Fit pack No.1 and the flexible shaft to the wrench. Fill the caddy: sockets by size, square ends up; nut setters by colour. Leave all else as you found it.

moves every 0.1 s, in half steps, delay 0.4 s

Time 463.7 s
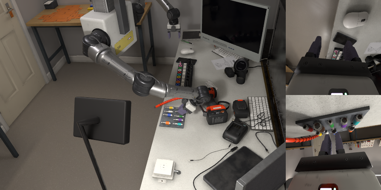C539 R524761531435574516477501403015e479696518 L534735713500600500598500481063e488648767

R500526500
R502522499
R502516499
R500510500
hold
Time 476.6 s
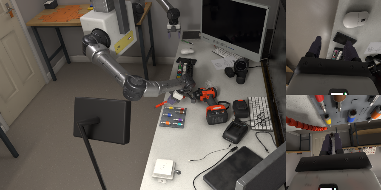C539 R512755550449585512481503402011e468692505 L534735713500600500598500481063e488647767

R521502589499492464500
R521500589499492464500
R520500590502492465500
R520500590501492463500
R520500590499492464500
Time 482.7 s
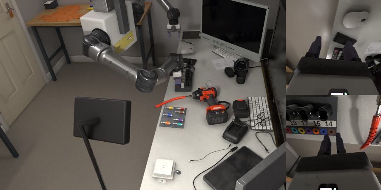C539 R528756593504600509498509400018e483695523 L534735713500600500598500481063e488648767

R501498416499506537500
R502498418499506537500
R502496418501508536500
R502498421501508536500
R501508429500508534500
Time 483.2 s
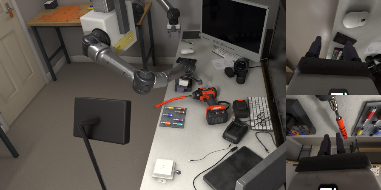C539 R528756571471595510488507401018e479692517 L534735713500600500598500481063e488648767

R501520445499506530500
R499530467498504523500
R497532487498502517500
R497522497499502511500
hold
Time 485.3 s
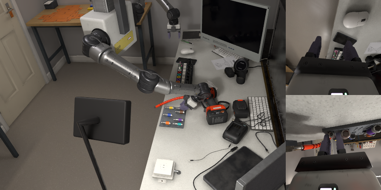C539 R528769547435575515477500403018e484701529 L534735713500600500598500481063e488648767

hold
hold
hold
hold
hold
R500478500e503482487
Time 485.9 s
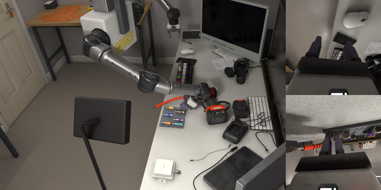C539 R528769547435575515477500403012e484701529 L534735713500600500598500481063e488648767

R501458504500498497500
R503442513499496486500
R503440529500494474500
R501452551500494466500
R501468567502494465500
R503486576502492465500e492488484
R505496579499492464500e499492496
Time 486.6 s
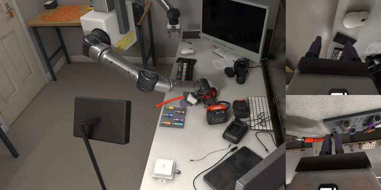C539 R529762548439578514478501402012e483696524 L534735713500600500598500481063e488648767

R504502580499492464500e503500503
R504502580500492466500e506500508
R503502578502492465500
R504500580501492463500
R504500580499494464500
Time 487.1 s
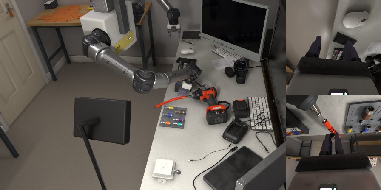C539 R530754565466594510486506401012e480691516 L534735713500600500598500481063e488648767

R504500580499494464500
R504500580501492463500
R503500578499492464500
R503500578499492464500
R504498580499492464500e522510542
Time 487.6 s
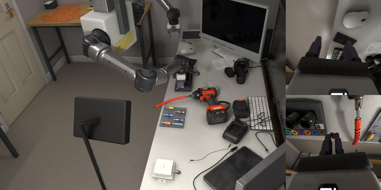C539 R531754587498600509496508400012e482692520 L534735713500600500598500481063e488648767

R504498580502492465500
R504496580501492463500
R501498580499492464500
R502496581499492464500
R504496580499492464500e515522563
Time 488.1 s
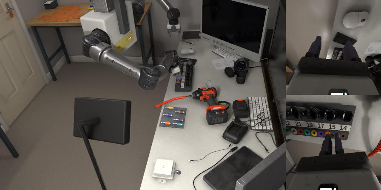C539 R531754608530595509506507400012e487695530 L534735713500600500598500481063e488648767

R504496577499494464500e514520564
R502504566500494469500e508522556
R500514550500494474500e500524544
R500524528499496483500e496522527
R502528512500498490500e493520514
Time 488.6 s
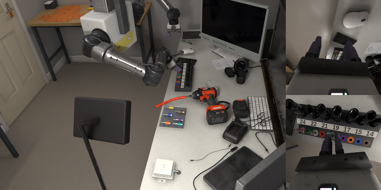C539 R532753630559580512515504401012e492702545 L534735713500600500598500481063e488648767

R501518502e495512504
R500506500e499502498
hold
hold
hold
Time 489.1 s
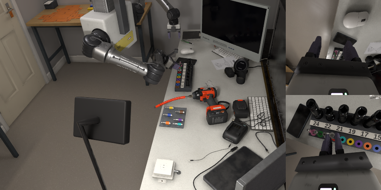C539 R533758641573566514520500402012e492708556 L534735713500600500598500481063e488648767

R500504500
R500510500
R500512500
R500512500
R499512498
R499510498
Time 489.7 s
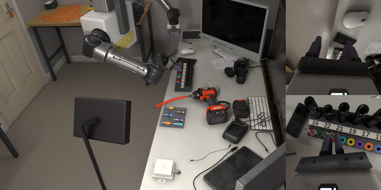C539 R533759641573566514520500402012e492708556 L534735713500600500598500481063e488648767

R500512500
R500512500
R500508500
R500504500500500500510
R500502500500500500507
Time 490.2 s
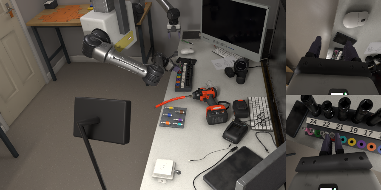C539 R533762641574566515520500402012e491710556 L534735713500600500598500481063e488648767

R500502500
hold
hold
hold
hold
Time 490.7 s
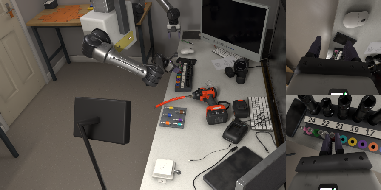C539 R533764641573566514520500402012e490711556 L534735713500600500598500481063e488648767

hold
hold
hold
R485492497
R469482494
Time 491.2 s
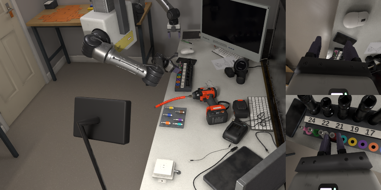C539 R533764641573566514520500402019e490711556 L534735713500600500598500481063e488648767

R468468493e503488485
R477458491501500502500e508478485
R488462479501502507500e507474474
R495474460500502513500e501476460
R498490432501504523500e492474437
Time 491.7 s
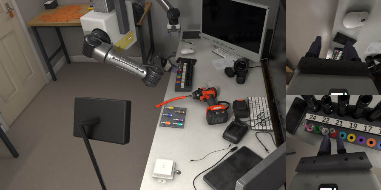C539 R529762641573566515520500402019e490711555 L534735713500600500598500481063e488648767

R497500409500506531500e485470419
R497504396499508537500e479466411
R497506393501508538500e474464415
R497504393501508538500e471460418
R497504393499508537500e469460425
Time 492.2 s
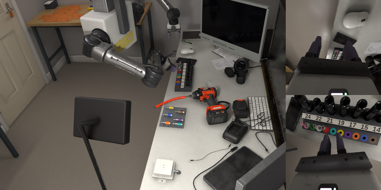C539 R526755629565575513517503402019e490705545 L534735713500600500598500481063e488648767

R496502394501508536500e467460432
R496502394501508538500
R496502394501508538500
R496502394499508537500
R493502394499508537500
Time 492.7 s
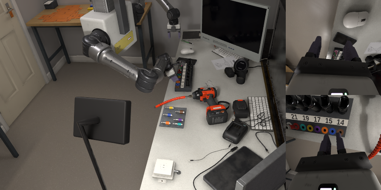C539 R525756601536593510508507401019e483695523 L534735713500600500598500481063e488648767

R493502394501508538500
R496500394501508538500
R496498394499508537500e482482478
R495498397499508537500e487484485
R494498396499508537500e494494492
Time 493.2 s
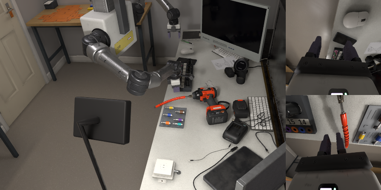C539 R523756572503600509498509400019e473687508 L534735713500600500598500481063e488648767

R494498396501508538500e499496498
R495498397499508537500
R497498396499508537500
R497500399499508537500
R497510414500506531500
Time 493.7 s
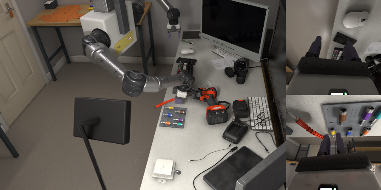C539 R522756544470595511488507401019e469684503 L534735713500600500598500481063e488648767

R498520434499504527500
R495530463499504521500
R499534486497502515500
R499524498496500508500
R500510500
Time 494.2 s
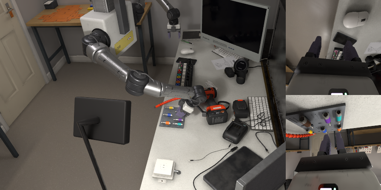C539 R521756518442580515479503402019e472686507 L534735713500600500598500481063e488648767

hold
R500500500500500500500
R501502502
R500512500
R500522500
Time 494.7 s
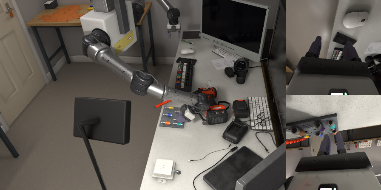C539 R521761515435574515477500403019e477692514 L534735713500600500598500481063e488648767

R500528500
R500526500
R500522500
R500516500
R500508500
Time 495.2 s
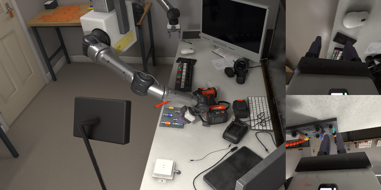C539 R521765515435574515477500403019e478694516 L534735713500600500598500481063e488648767

hold
hold
R500500500500500500481
hold
R500502500
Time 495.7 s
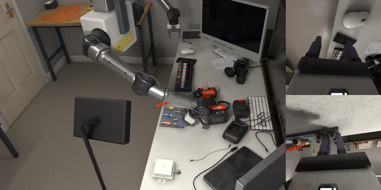C539 R521769515435574515477500403019e479697519 L534735713500600500598500481063e488648767

hold
hold
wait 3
R500498497500500500510
R500498497500500500504
hold
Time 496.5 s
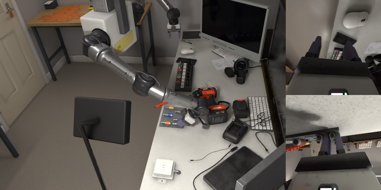C539 R521769515435574516477500403016e479697519 L534735713500600500598500481063e488648767

R499500498
hold
hold
R500490500
R500476500
R500466500e495472478
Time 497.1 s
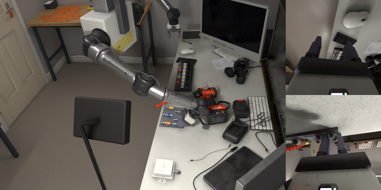C539 R521769515435574516477501403019e479697519 L534735713500600500598500481063e488648767

R500466500e496470480
R500476500
R500488500
hold
hold
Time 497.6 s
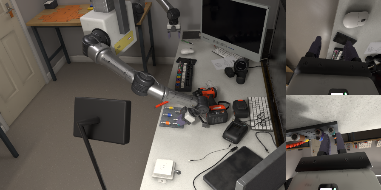C539 R521765515435574515477500403019e478694516 L534735713500600500598500481063e488648767

hold
R500512500
R498524501
R500528503
R501526502
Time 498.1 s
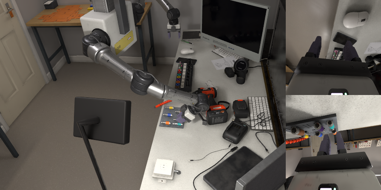C539 R521761515435574516477500403019e478691514 L534735713500600500598500481063e488648767

R502520499
R500516500
R500510500
R500504500
hold
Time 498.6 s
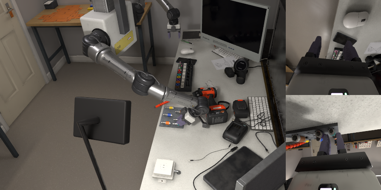C539 R521767515435574516477501403019e479695517 L534735713500600500598500481063e488648767

R500500500500500500481
hold
hold
hold
hold
hold
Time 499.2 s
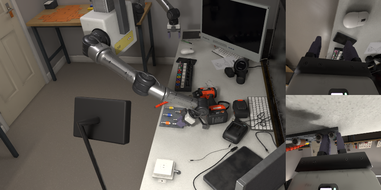C539 R521769515435574516477501403019e479697519 L534735713500600500598500481063e488648767

hold
hold
R500480500
R500456503500498497500
R503434513501494486500
R504424530504490473500e457434429
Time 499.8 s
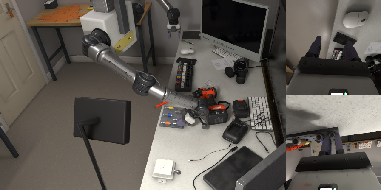C539 R521769515435574516477501403013e479697519 L534735713500600500598500481063e488648767

R506434557507488468500e460440442
R508454579509486467500e468460461
R510478593508486465500e482482478
R508494597508486465500e487494487
R509500599508486465500e493500495
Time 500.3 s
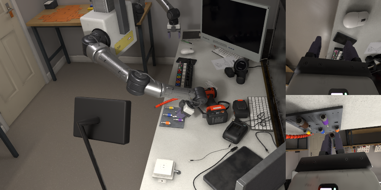C539 R521755519445582513483504402013e473687508 L534735713500600500598500481063e488648767

R511500598508486465500e501504502
R510502600508486465500
R509502599509486467500
R509500599509486467500
R509500599508486465500
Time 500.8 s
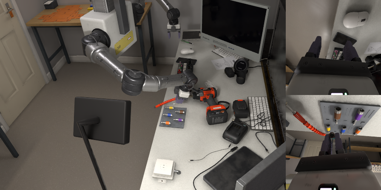C539 R524751544472595513499513401013e468681502 L534735713500600500598500481063e488648767

R509500599506486466500e521512522
R509500599506486466500e525512526
R509500599508486465500e526518531
R509498599508486465500
R508498597508486465500
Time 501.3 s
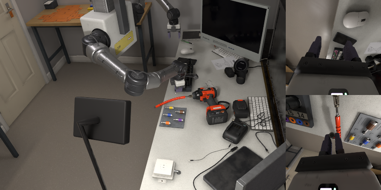C539 R526751571501598518518517403013e471685505 L534735713500600500598500481063e488648767

R509498599508486465500
R509498599508486465500
R509496599506486466500e526534551
R509496599506486466500e525538555
R508496597508486465500e519544557
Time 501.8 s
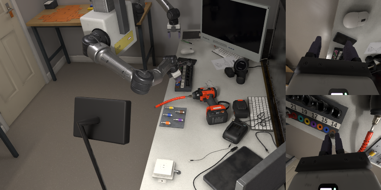C539 R529751597529592526535515408013e478690514 L534735713500600500598500481063e488648767

R506504586507488468500e511546554
R505512571505490472500
R504522549503492479500
R502530527502494483500
R500532513501496489500
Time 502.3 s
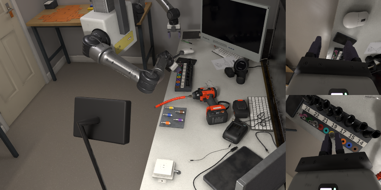C539 R531750624552578536550507414013e484701528 L534735713500600500598500481063e488648767

R501532504502498493500
R501520502
hold
hold
hold
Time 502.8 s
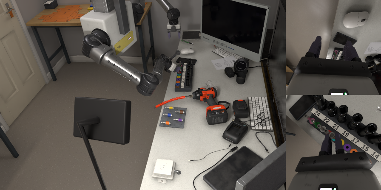C539 R532757634561568541556500417013e483711537 L534735713500600500598500481063e488648767

R500502500
R500506500
R500510500
R500512500
R499512498
R499512498
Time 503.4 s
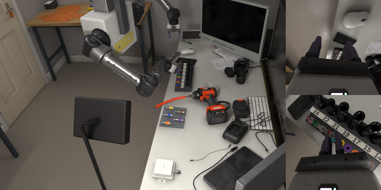C539 R532759634562567542556500417013e481714537 L534735713500600500598500481063e488648767

R500510500
R500510500e503498503
R500510500e503496500
R502508499
R500504500500498500510
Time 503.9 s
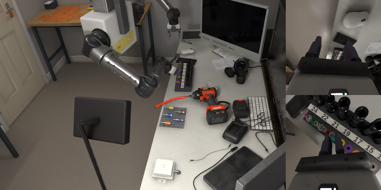C539 R532762634561567542556500417013e480716537 L534735713500600500598500481063e488648767

R500502500500500500506
hold
hold
hold
hold
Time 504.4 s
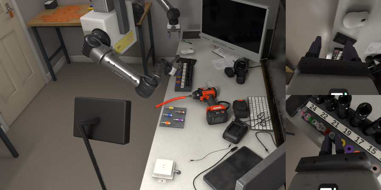C539 R532764634561567542557500418013e480715538 L534735713500600500598500481063e488648767

hold
hold
R487492490
R475482482
R473468480
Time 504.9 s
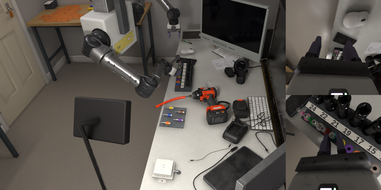C539 R532764634561567542556500417019e480716538 L534735713500600500598500481063e488648767

R479460481498500501503
R488462476498502510500
R492474462495508519500
R493488448495512528500
R490498441493512532500e505454465
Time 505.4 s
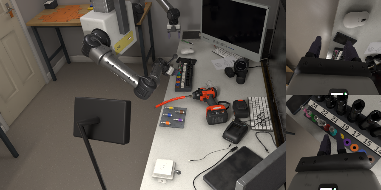C539 R527759630561567542556500417019e479715534 L534735713500600500598500481063e488648767

R489504436494514534500e502454465
R490504435492514535500
R488504435494514536500
R489502436495514535500
R489502436494514534500
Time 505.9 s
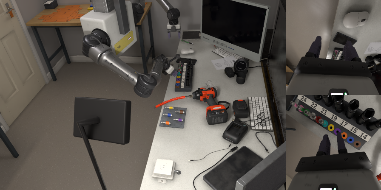C539 R525754618549581534548508413022e480705526 L534735713500600500598500481063e488648767

R489502436492514535500
R489502436492514535500
R489502436492514535500
R488500435492514535500e492474481
R488500435492514535500e492474481
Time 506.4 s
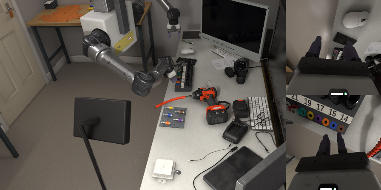C539 R522755601524594524532516407022e478696517 L534735713500600500598500481063e488648767

R489500436494514534500
R487500438494514534500
R487500438492514535500
R487500438492514535500
R489498436492514535500
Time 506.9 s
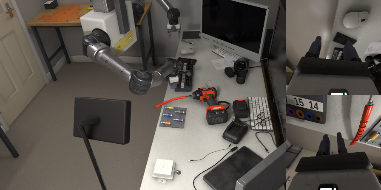C539 R518756583495599516514517402022e476689511 L534735713500600500598500481063e488648767

R489498436492514535500
R489498439492514535500
R489500439494514534500
R490508444494514534500
R490518451494514534500
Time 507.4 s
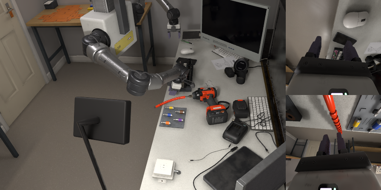C539 R515755566466593513496513401022e473687508 L534735713500600500598500481063e488648767

R491528471495510528500e514516520
R494532487495508522500
R497522497496506514500
R500508500498502504500
hold
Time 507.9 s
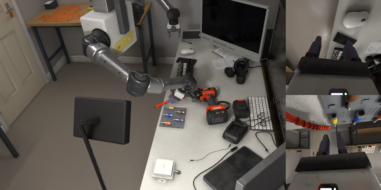C539 R512757551441579515480504402022e473689509 L534735713500600500598500481063e488648767

hold
R500512500
R500524500
R500528500
R500526500
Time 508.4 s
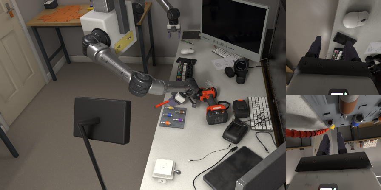C539 R512761551435574515477500403022e475692512 L534735713500600500598500481063e488647767

R500522500
R500516500
R500508500
hold
hold
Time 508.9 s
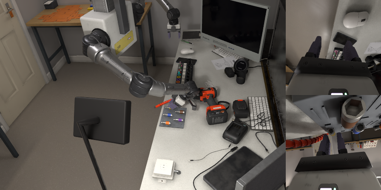C539 R512767551435574515477500403022e475695514 L534735713500600500598500481063e488648767

R502500499500500500478
hold
R500502500
hold
hold
hold
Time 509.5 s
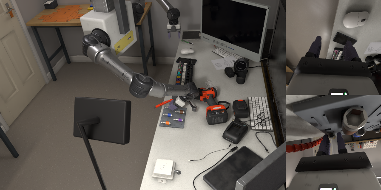C539 R512769550435575515477500403022e476696515 L534735713500600500598500481063e488648767

hold
hold
R498480501
R500458503502498496500
R505444509503494485500e491458471
R508446522504490473500
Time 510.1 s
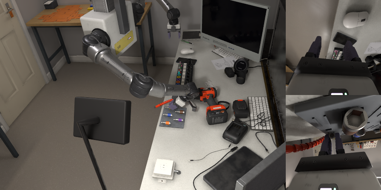C539 R512769551435574515477500403014e476696515 L534735713500600500598500481063e488647767

R511454535506486466500
R513468547508486465500
R513482557508486465500
R514492561508486465500
R515498563508486465500
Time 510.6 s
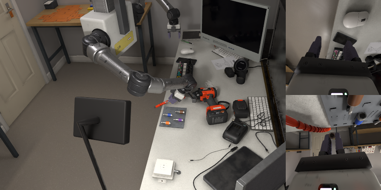C539 R513757554445583513483505402014e474689509 L534735713500600500598500481063e488648767

R515500563506486466500e510498510
R517500564506486466500
R518500563508486465500
R515502563508486465500
R513500562508484465500
